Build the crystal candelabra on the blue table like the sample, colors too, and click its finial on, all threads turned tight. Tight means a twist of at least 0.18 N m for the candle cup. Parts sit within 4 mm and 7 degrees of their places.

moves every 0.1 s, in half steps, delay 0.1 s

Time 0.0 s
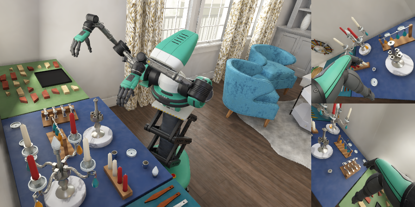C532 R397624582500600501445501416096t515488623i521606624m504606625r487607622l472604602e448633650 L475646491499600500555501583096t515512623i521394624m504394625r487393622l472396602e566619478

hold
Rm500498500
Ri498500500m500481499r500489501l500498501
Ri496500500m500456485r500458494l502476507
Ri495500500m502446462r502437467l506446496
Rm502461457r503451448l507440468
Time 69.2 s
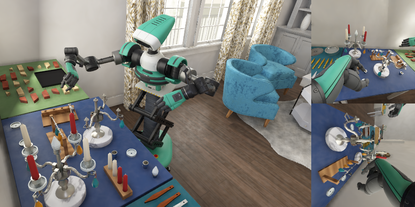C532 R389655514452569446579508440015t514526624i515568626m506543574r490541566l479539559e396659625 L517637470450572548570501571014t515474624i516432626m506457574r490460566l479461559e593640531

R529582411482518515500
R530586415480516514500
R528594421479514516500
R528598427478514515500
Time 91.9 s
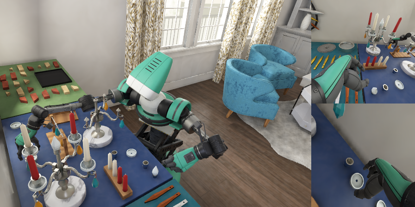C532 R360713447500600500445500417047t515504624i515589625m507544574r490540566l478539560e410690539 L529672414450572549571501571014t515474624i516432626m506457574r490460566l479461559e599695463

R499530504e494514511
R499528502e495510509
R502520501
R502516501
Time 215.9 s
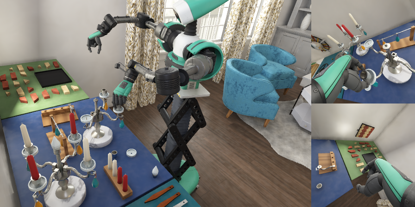C532 R414621585500600495404501529024t515520624i515574625m506544574r490541566l478540559e485580653 L465657492494600502549502587020t515477624i515429626m506456574r490460566l479461559e521592440

hold
L499498502500502500500t500497500i500504500
L499498502500504500500t500495500i500506500
L501498503498506499500i500506500
L502500501498506499500t499500500i501506500
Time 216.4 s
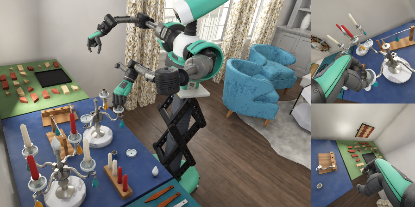C532 R414620585499600495404501529024t515520624i515574625m506544574r490541566l478540559e485580653 L465656492494600501550502587016t515475624i515432626m507456574r490460566l479461559e521592440

L502500501500506500500t500495499i501506499
L502500501500506500500t501487497i502513496m500500498r500500497l500500498
L502498501500514500500t502480494i503519493m500500497
L500498500498528499500t501480494i503520493m500500497r500500497l501500497
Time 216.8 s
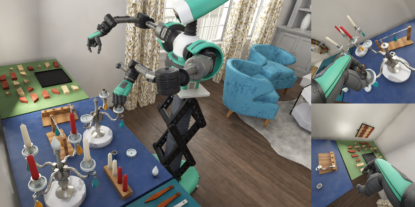C532 R414620585499600495404501529024t515520624i515574625m506544574r490541566l478540559e485580653 L465656492495600501554502584014t516474624i515434626m507456573r490460565l479461559e521592439

L500498500498550499500t501479494i503521493m500500497r500500497e535482472
L502500501497572501500m500500497r500500497l501499498
L502498501497592501500m500500497r500500497l501499498
L502498501496604501500m500500497r500500497l500500498e590484449
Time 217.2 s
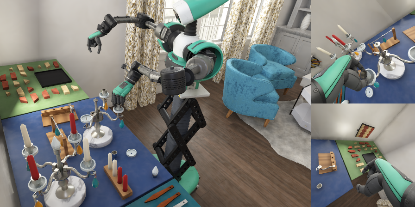C532 R414621585500600495404501529024t515520624i515574625m506544574r490541566l478540559e485580653 L465657492495600501577503564013t516473624i516435625m507456569r490460561l479461556e528590435

L503500499496610501500m500500497l500500498
L503498499497608501500m500500497r500499497l500500498
L503498499497600501500
L502498501497590501500t500481494m500499498l500499499e534474493
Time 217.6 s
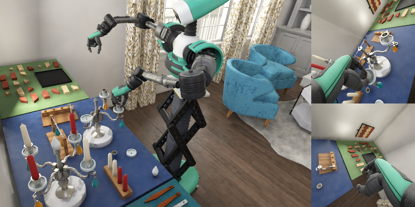C532 R414620585500600495404501529024t515520624i515574625m506544574r490541566l478540559e485580653 L465657492496600500600504496013t516473624i515434626m507456565r490460558l479460553e544587426

L502500501497582501500
L501498498497576501500m500499498r500499499l500499499
L501500498498572499500
L501498498498572499500e483498505
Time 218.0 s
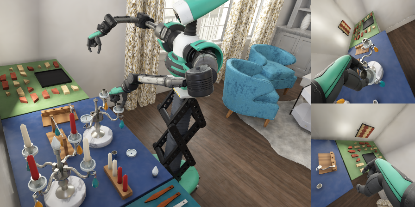C532 R414620585500600495404501529024t515520624i515574625m506544574r490541566l478540559e485580653 L465657492495600499581504442013t515473624i515434626m507455563r490459557l478459552e548583425

L500498500498576499500t501481494r499498499l500499499
L500498500497582501500
L502500501497592501500
L500500500496602501500e436518526
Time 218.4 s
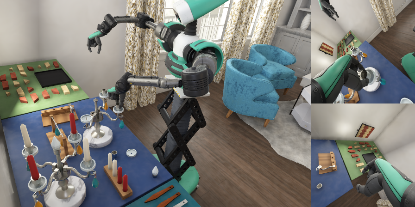C532 R414620585499600495404501529024t515520624i515574625m506544574r490541566l478540559e485580653 L465656492494600500542502409013t515473624i515434626m507455562r490457556l478458551e544585427

L500498500496608501500
L500498500496610501500
L500498500496610501500e420506552
L502500501494610500500
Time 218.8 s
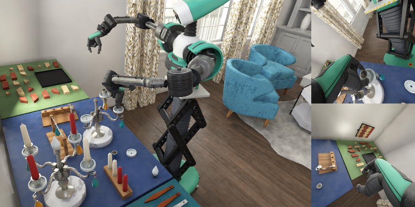C532 R414621585499600495404501529024t515520624i515574625m506544574r490541566l478540559e485581653 L465656492494600501472499404013t515473624i515434626m507455562r490457555l478458550e530589433

L502500501493610502500e424490565
L502500501493612502500
L500498500493612502500
L500500500493610502500e456490552
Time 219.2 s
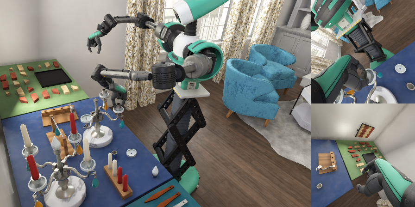C532 R414620585499600495404501529024t515520624i515574625m506544574r490541566l478540559e485580653 L465656492494600502414495449013t515473624i515434626m507455562r490457555l478458550e516588445

L500500500493602502500
L501500498493590502500
L501498498494570500500e486484523
L501500498496548501500
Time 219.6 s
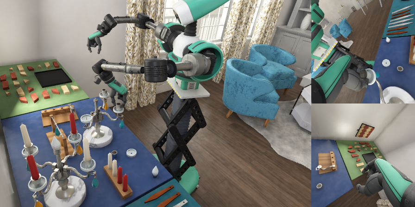C532 R414621585499600495404501529024t515520624i515574625m506544574r490541566l478540559e485580653 L465657492494600502402494517013t516473624i515434626m507455562r490457555l478458550e509587453

L501500498497528501500
hold
L500498500
hold
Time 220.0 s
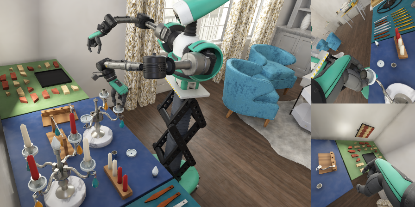C532 R414620585499600495404501529024t515520624i515574625m506544574r490541566l478540559e485580653 L465657492495600501408494540013t515473624i515435626m507455562r490457555l478458550e507585455

hold
hold
hold
L500500500500492500500t501484496i502517495
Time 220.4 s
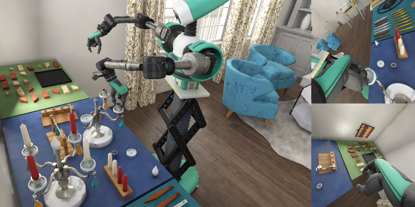C532 R414620585499600495404501529024t515520624i515574625m506544574r490541566l478540559e485580653 L465657492495600501408494540013t515473624i515434626m507455562r490457555l478458550e507585455

L500500500500482500500t501494499i501507499
L500500500502460501500t500501500i500499500
L500498500504436501500e510508482
L501500498504414499500t501502500i500499500
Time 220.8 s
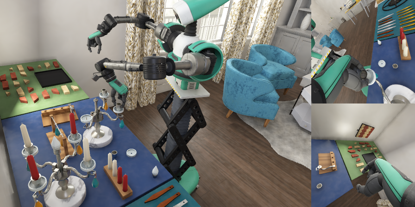C532 R414620585499600495404501529024t515520624i515574625m506544574r490541566l478540559e485580653 L465657492494600501404494527015t515474624i515433626m507455562r490457555l478458550e508586455

L501500498504400499500t501502500i500498500
L501502498506394500500t500504500i500497500e541512449
L500498500506392500500t500502500
L500498500506392500500i500498500m500501503r500501502l500501501e562502439
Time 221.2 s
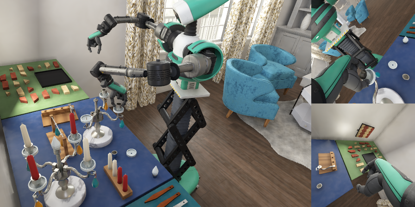C532 R414621585500600495404501529024t515520624i515574625m506544574r490541566l478540559e485580653 L465657492494600500407494464019t515477624i515430626m507455562r490457555l478458550e513589447

L500498500506392500500i500499499m500501506r501504504l501502505
L501498498506392500500r500501505l500501504e576498440
L503500499506392500500m500500506r500501503l501501505
Re500500500 L500498500506392500500m499500506r500499504l501501504e583488451
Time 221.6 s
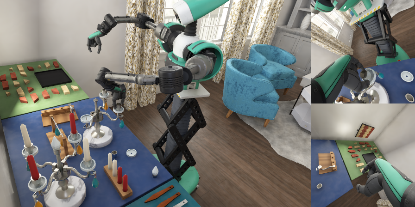C532 R414620585499600495404501529024t515520624i515574625m506544574r490541566l478540559e485580653 L465657492494600500457497410021t515478624i515429625m507456567r490459559l478460554e526589436

L500498500506392500500r500500504
L500498500506398500500m500500502l500501502
L502500501504406501500i500501500m500500501r500500502l500500502e561472477
L502500501504414501500m500500501
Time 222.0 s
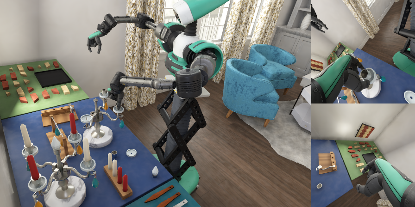C532 R414620585499600495404501529024t515520624i515574625m506544574r490541566l478540559e485580653 L464657491495600500528502404021t515478624i515428625m506456573r490459564l479461558e541587428

L501498503504422499500r500501501
L503500503504428499500r500501501e521492495
L501498503503428499500e512512496
L500500500503426499500
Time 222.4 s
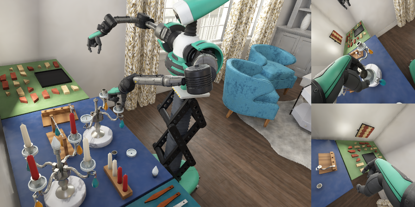C532 R414620585499600495404501529024t515520624i515574625m506544574r490541566l478540559e485580653 L465657492495600500574504433020t515478624i515429625m506456574r490460566l478461560e548582426

L498498499504422501500
L498500499504414501500
L498498499504400499500e453514513
L498498499504392499500
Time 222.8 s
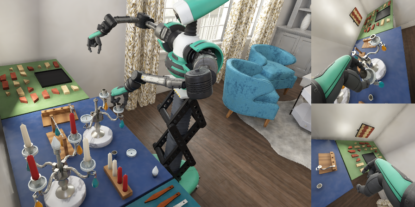C532 R415620585499600495404501529024t515520624i515574625m506544574r490541566l478540559e485580653 L465657492495600501598505480020t515478624i515429625m506456574r490460566l478461560e547586426

L498500499504390499500e412506539
L499500502503390499500
L500500500503392499500
L500500500503408499500e421512555
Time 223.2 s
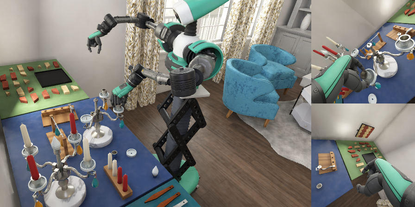C532 R414620585499600495404501529024t515520624i515574625m506544574r490541566l478540559e485580653 L465656492495600502586504551020t515478624i515429625m506456574r490460566l478461560e532588432

L500500500501432498500
L500500500499460497500
hold
L503500499501496498500
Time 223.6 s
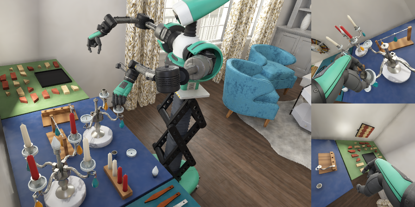C532 R414621585499600495404501529024t515520624i515574625m506544574r490541566l478540559e485581653 L465657492494600501551502586020t515478624i515429625m506456574r490460566l478461560e520590440

hold
hold
L499500502500502500500t500496500i500503500
L499500502500504500500t500495500i500504500
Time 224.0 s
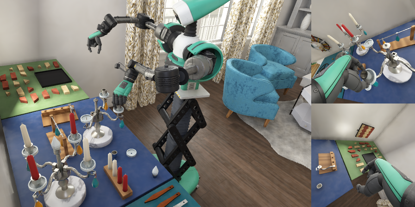C532 R414620585499600495404501529024t515520624i515574625m506544574r490541566l478540559e485581653 L465657492495600501549501587020t515478624i515429625m506456574r490460566l478461560e520591440

L501500503500506500500t500495500
Lt500501500i500504500
L500500500500504500500t500497499i500503499
L500500500500506500500t501489497i501510497m500500498r500500498l500500498
